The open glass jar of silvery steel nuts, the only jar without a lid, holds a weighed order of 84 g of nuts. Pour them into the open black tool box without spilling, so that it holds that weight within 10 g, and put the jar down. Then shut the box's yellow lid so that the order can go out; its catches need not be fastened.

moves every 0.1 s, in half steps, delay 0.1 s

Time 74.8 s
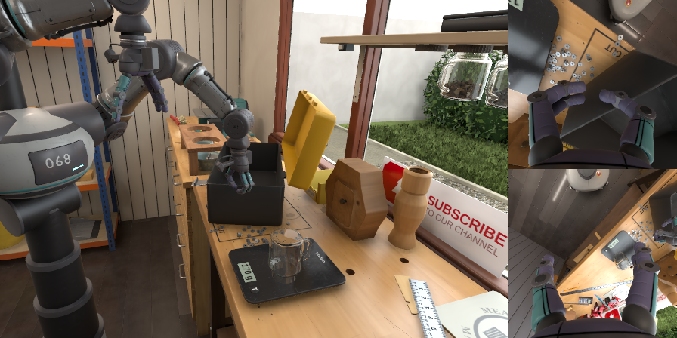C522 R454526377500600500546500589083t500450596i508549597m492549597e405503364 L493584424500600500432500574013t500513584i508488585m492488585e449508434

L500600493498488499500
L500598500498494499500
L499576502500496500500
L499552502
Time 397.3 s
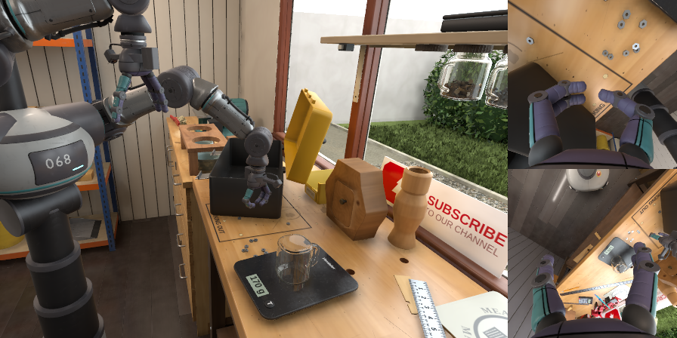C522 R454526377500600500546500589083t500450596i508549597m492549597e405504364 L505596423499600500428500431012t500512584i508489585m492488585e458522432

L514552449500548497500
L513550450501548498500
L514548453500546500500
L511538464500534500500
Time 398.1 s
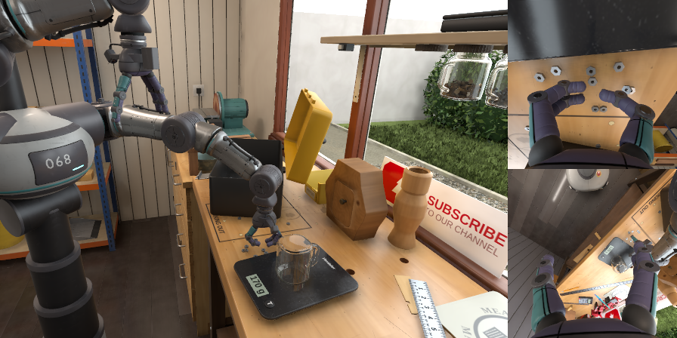C522 R454526377500600500546500589083t500450596i508549597m492549597e405504364 L509612407500600500403500475013t500513584i508488585m492488585e461547425

hold
L500498500500500500500
L500498500
hold
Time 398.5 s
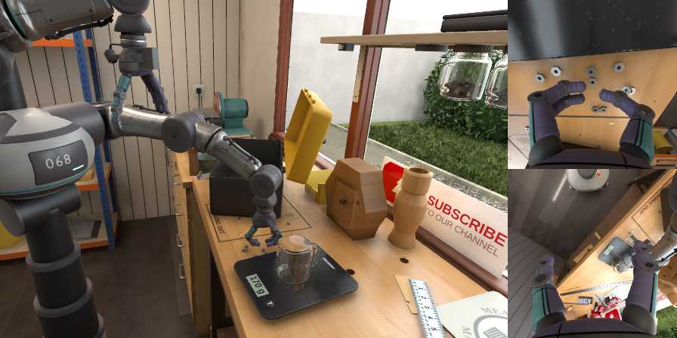C522 R454526377500600500546500589083t500450596i508549597m492549597e405504364 L509612407500600500403500475013t500513584i508488585m492488585e461547425

L500502500
L500510500500498500500
L497518500
L497516500500498500500
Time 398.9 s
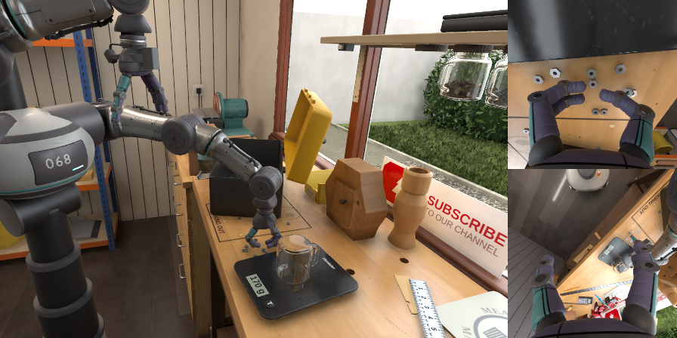C522 R454526377500600500546500589083t500450596i508549597m492549597e405504364 L509614407500600500403500474013t500513584i508488585m492488585e461548425

L500510500
L500506500
hold
Lt500498500i500502500m500502500
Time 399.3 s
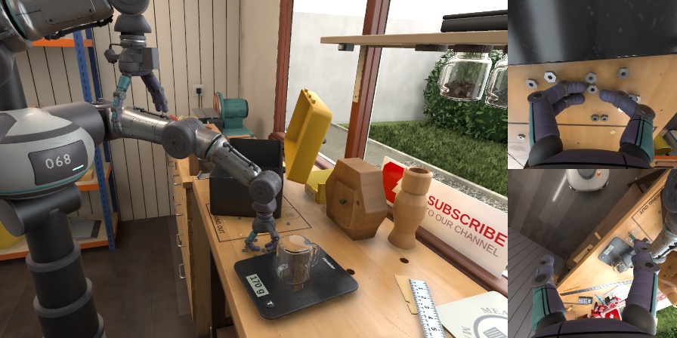C522 R454526377500600500546500589083t500450596i508549597m492549597e405504364 L509615407500600500404500474013t500513584i508489585m492488585e461551425

Lt500495500i500505500m500505500
hold
Lt500499500i500501500m500501500
Lt500499499i500501499m500501499
hold
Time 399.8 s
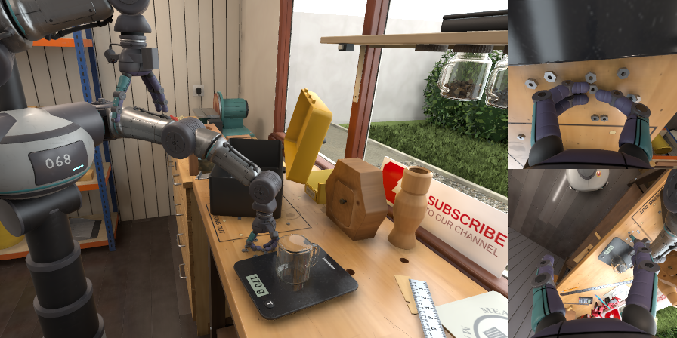C522 R454526377500600500546500589083t500450596i508549597m492549597e405504364 L509615407500600500404500474006t500509584i508492585m492492585e461551425

hold
hold
hold
L500498500
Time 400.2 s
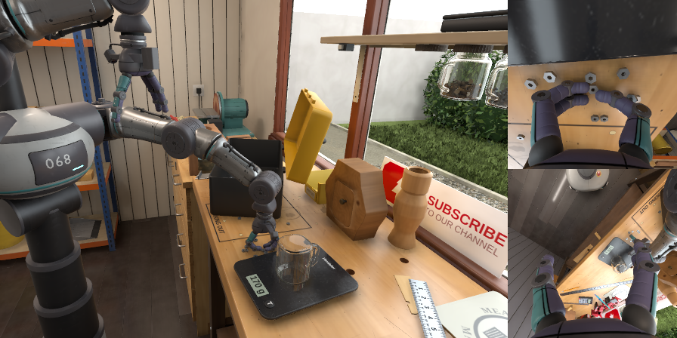C522 R454526377500600500546500589083t500450596i508549597m492549597e405504364 L509616407500600500404500474005t500509583i508492584m492492584e461551425

L500494500
L500490500
L499482504
L494458525t500500501i500500501m500500501
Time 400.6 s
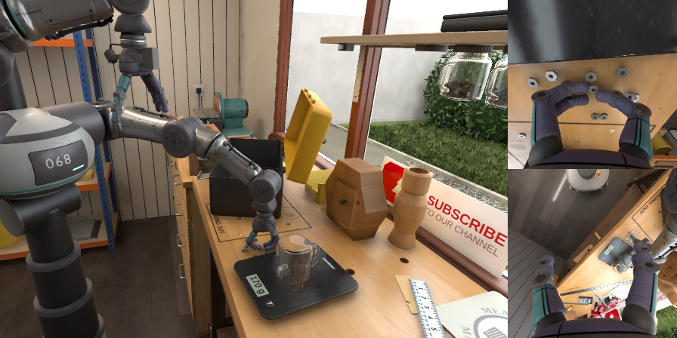C522 R454526377500600500546500589083t500450596i508549597m492549597e405504364 L509615407500600500404500474005t500509583i508492584m492492584e461550425

L488430551t500499500i500501500m500501500
L483418562
L482418563t500498499
L482420563t500500501i500501500m500500501
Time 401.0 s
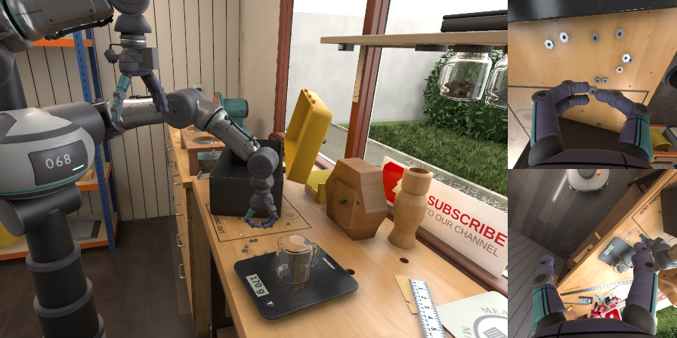C522 R454526377500600500546500589083t500450596i508549597m492549597e405504364 L508604414500600500404500474005t500508584i508492585m492492584e461531430

L484422567t500499499i500502499m500501500
L484432574
L484448584t500498498
L484468594t500499500i500501500
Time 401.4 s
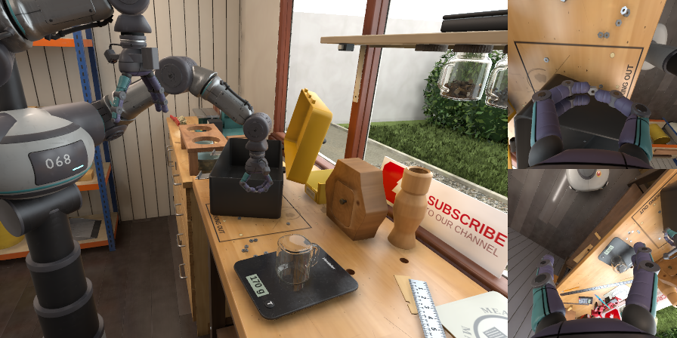C522 R454526377500600500546500589083t500450596i508549597m492549597e405504364 L504585431500600500404500474004t500508584i508492585m492493584e456515440

L485486597t500499500m500501500
L488512590
L490536576t500498499i500502499
L494544547
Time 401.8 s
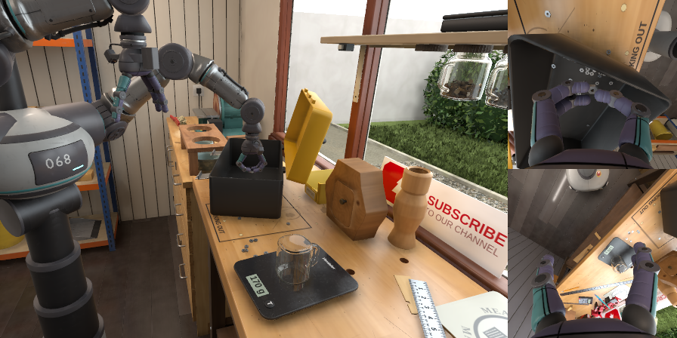C522 R454526377500600500546500589083t500450596i508549597m492549597e405504364 L501582451500600500404500474004t500508584i508492585m492494584e453511453

L497538518
L499522502t500500501i500502500m500499501
hold
Li500503499
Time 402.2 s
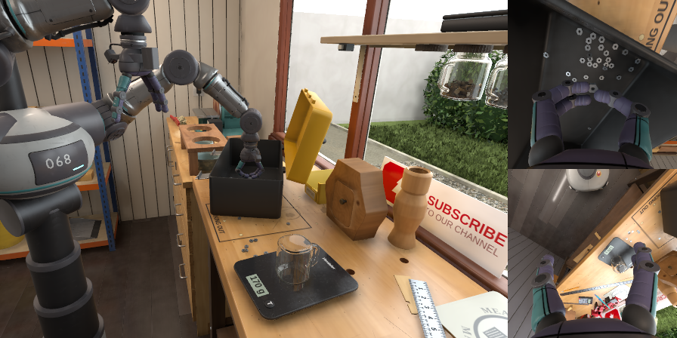C522 R454526377500600500546500589083t500450596i508549597m492549597e405504364 L500590458500600500404500474003t500507584i508492585m492494584e455514456

Lt500499500i500503499
hold
Lt500498499
hold
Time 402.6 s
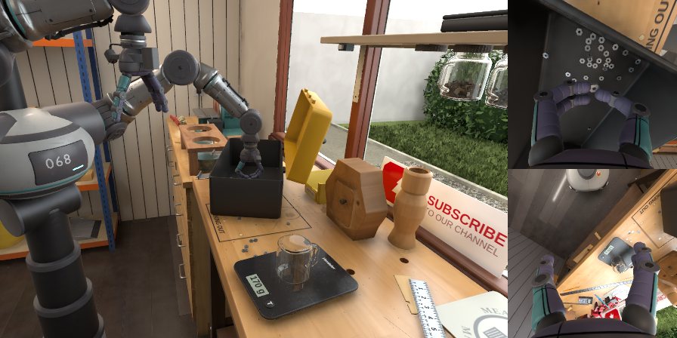C522 R454526377500600500546500589083t500450596i508549597m492549597e405504364 L500590458500600500404500474004t500508585i508493585m492493585e455514456

hold
Lt500498498i500503499
hold
Lt500501498i500499499m500497500
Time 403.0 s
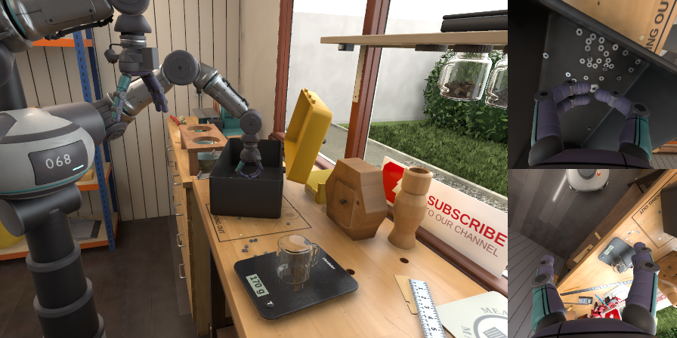C522 R454526377500600500546500589083t500450596i508549597m492549597e405504364 L500590457500600500404500474004t500508585i508493585m492493585e455514456

L499498502t500504498i500496498m500495499
L500486500500502500500t500505499i500495498m500495500
L500466497500506500500i500496499
L499456474500516500500t500502501i500498501
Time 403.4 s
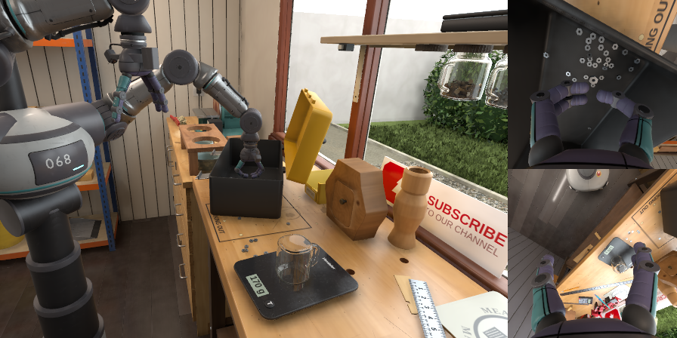C522 R454526377500600500546500589083t500450596i508549597m492549597e405504364 L500589458500600500403500474010t500511583i508490584m492490585e454513456

L498456440500530500500
L499466411500536500500
L498482396500538500500
L499496391500538500500
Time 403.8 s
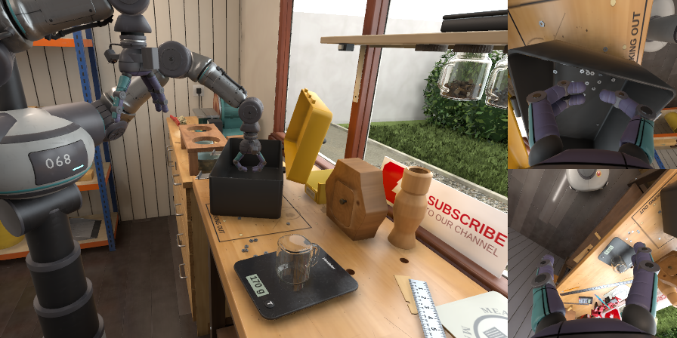C522 R454526377500600500546500589083t500450596i508549597m492549597e405504364 L500580446500600500400500493013t500513584i508488585m492488585e452509451

L499500391500536500500
L499508394500536500500
L499524398499536502500
L500550421499530502500
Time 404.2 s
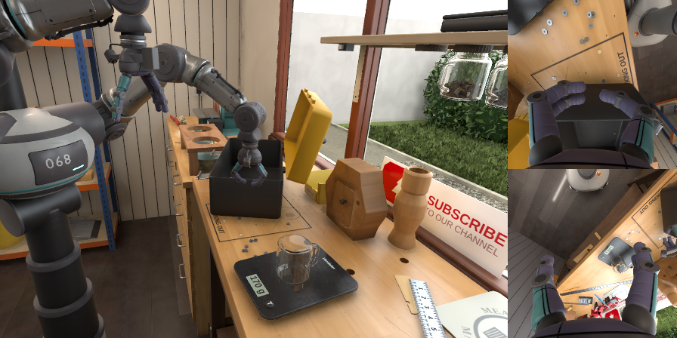C522 R454526377500600500546500589083t500450596i508549597m492549597e405504364 L499580422500600501402500521013t500513584i508488585m492488585e453511439

L500580456498520499500
L499598480498512499500
L499602494500508500500
L500590500500506500500
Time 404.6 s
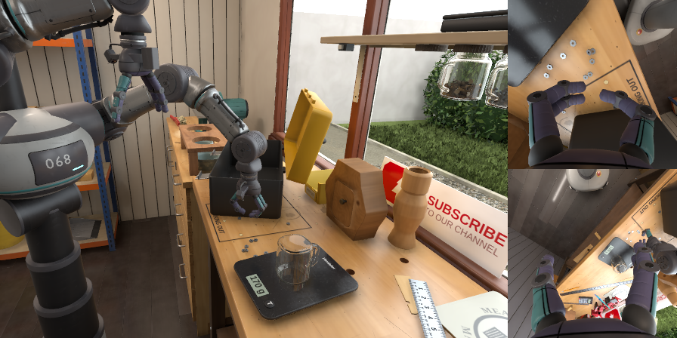C522 R454526377500600500546500589083t500450596i508549597m492549597e405504364 L499596411500600500407500538013t500513584i508488585m492488585e458522431

L500568500
L499540502
L499516502
hold
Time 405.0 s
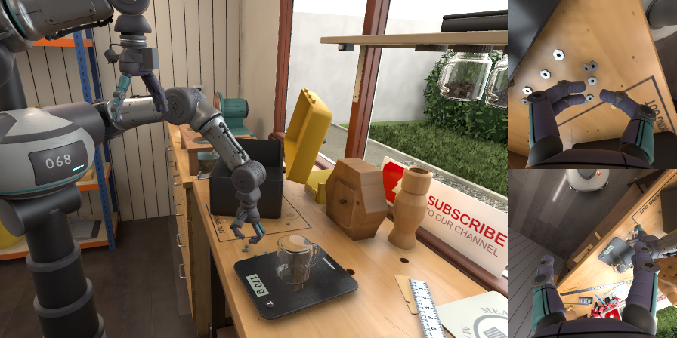C522 R454526377500600500546500589083t500450596i508549597m492549597e405504364 L499611410500600500408500540013t500513584i508488585m492488585e461533429

hold
hold
L500508500
L500518500
L498518499
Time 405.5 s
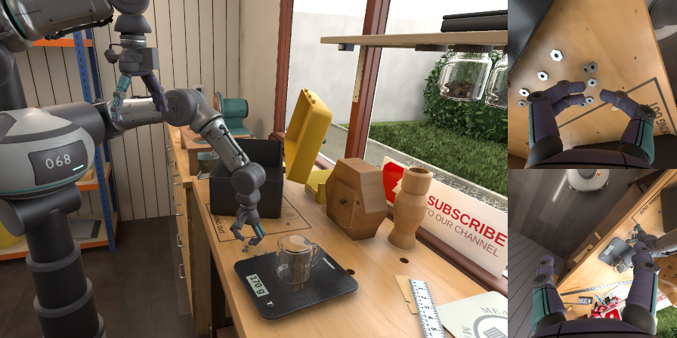C522 R454526377500600500546500589083t500450596i508549597m492549597e405504364 L499612410500600500408500540013t500513584i508488585m492488585e461534429

L498512499
hold
L500502500
Lt500497500i500502500m500502500
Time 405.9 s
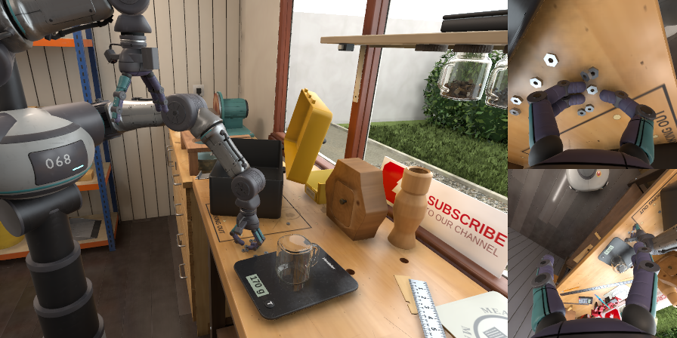C522 R454526377500600500546500589083t500450596i508549597m492549597e405504364 L499615410500600500408500540013t500513584i508488585m492488585e461536429

Lt500494500i500505500m500505500
hold
Lt500499499i500501499m500501499
Lt500499499i500501499m500501499
hold
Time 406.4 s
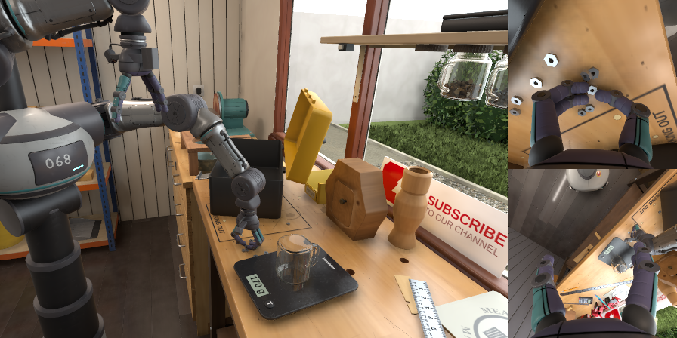C522 R454526377500600500546500589083t500450596i508549597m492549597e405504364 L499616410500600500408500540005t500508584i508491585m492492584e461536429

hold
hold
hold
L500496500
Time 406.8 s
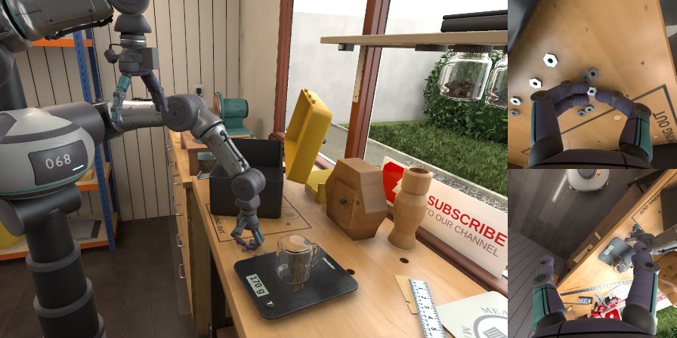C522 R454526377500600500546500589083t500450596i508549597m492549597e405504364 L499616410500600500408500540005t500508583i508491584m492492584e461536429

L500494500
L500490500
L499482504i500501500
L498456523t500499501i500502501m500501501
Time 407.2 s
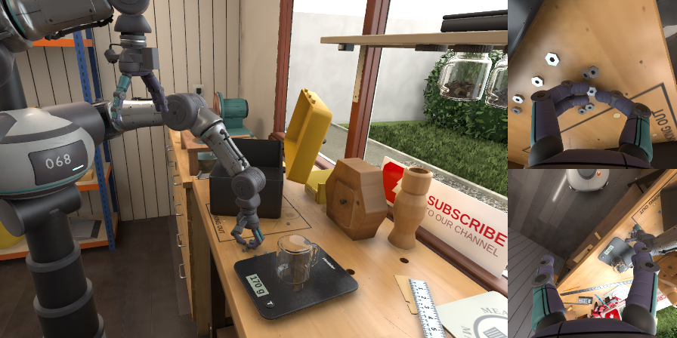C522 R454526377500600500546500589083t500450596i508549597m492549597e405504364 L499615410500600500408500540005t500508583i508492584m492492584e461536429

L499430546t500499500i500501500
L499418556m500501500
L499416556m500500501
L498418558t500498499i500502499m500501499
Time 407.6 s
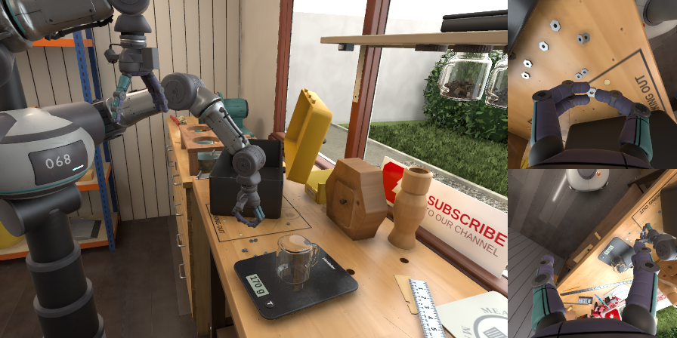C522 R454526377500600500546500589083t500450596i508549597m492549597e405504364 L499601418500600500408500540004t500508584i508492585m492493584e459524435

L499422560
L499434570t500499500i500501500m500501500
L500448583
L501468592t500499499m500501500
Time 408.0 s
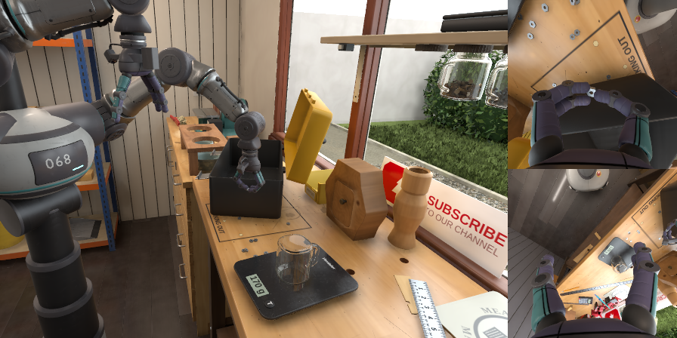C522 R454526377500600500546500589083t500450596i508549597m492549597e405504364 L499585432500600500408500540003t500507583i508492585m492494584e454512446

L502490594t500500501i500502500m500500501
L500516586
L501524557i500503500
L501514523t500499500
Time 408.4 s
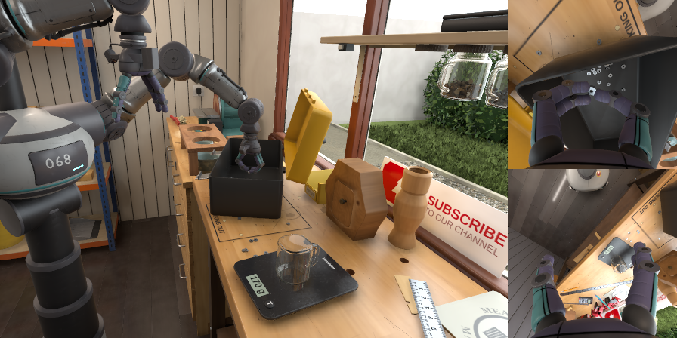C522 R454526377500600500546500589083t500450596i508549597m492549597e405504364 L500582452500600500408500540003t500508584i508492585m492494585e452511458

Lt500499499i500502499
hold
hold
Lt500498499
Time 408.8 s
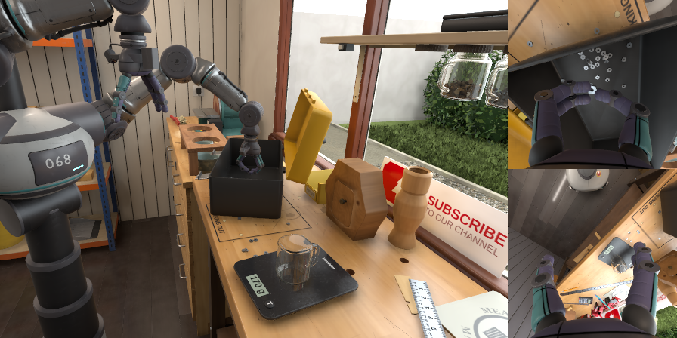C522 R454526377500600500546500589083t500450596i508549597m492549597e405504364 L500584455500600500408500540003t500508585i508493585m492494585e453512460

Li500502499
hold
Li500503498
Lt500500499i500501498m500499500
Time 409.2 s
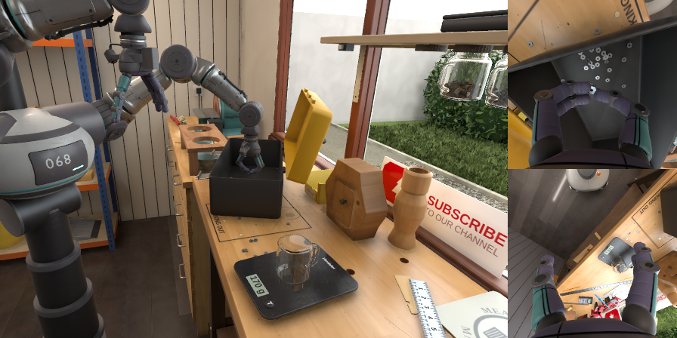C522 R454526377500600500546500589083t500450596i508549597m492549597e405504364 L500584455500600500408500540003t500507584i508493585m492494585e453512460

L499498502t500504499i500497498m500495500
L500494500t500505498i500496498m500494499
L500484493500508500500t500505499i500495499
L501476481500516500500t500503500i500497501
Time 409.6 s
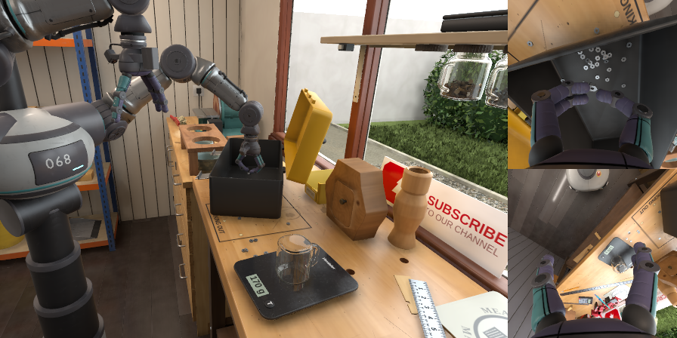C522 R454526377500600500546500589083t500450596i508549597m492549597e405504364 L500584455500600500408500540008t500510583i508491584m492491585e453512460

L501480454500526500500t500501501m500499500
L502486425500534500500
L502492408500536500500
L502498404500538500500
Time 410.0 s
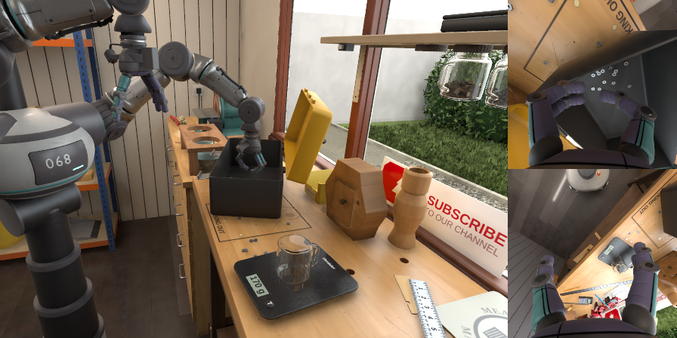C522 R454526377500600500546500589083t500450596i508549597m492549597e405504364 L500580445500600500417500556014t500513584i508488584m492488584e452510455

L502502404500538500500
L503506406498536499500
L502528418498532499500
L502554435500528500500
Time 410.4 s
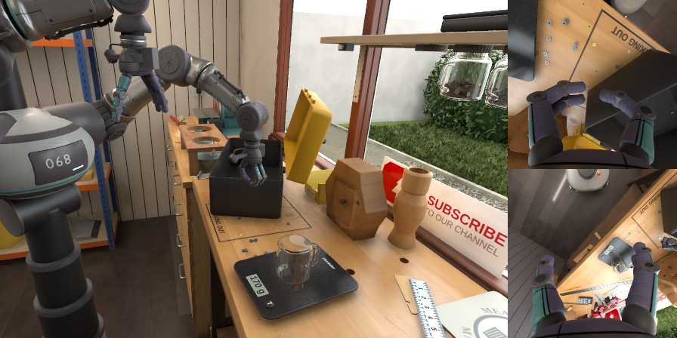C522 R454526377500600500546500589083t500450596i508549597m492549597e405504364 L501580424500600500436500577013t500513584i508488584m492488584e455513444

L502576462500520500500
L500588486500510500500
L500590497500506500500
L500588500
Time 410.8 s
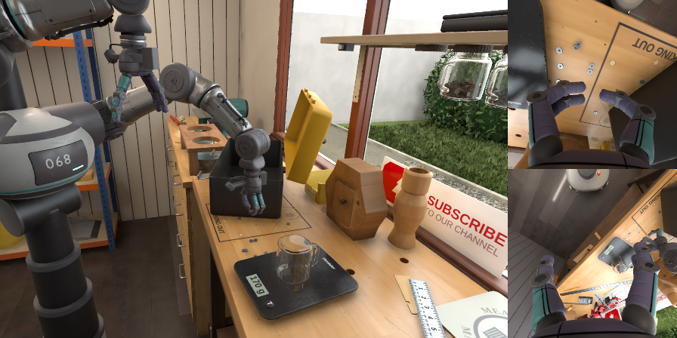C522 R454526377500600500546500589083t500450596i508549597m492549597e405504364 L501596415500600500449500586013t500513584i508488584m492488584e459523437

L499570502500502500500
L499546502
L499522502
L500508500
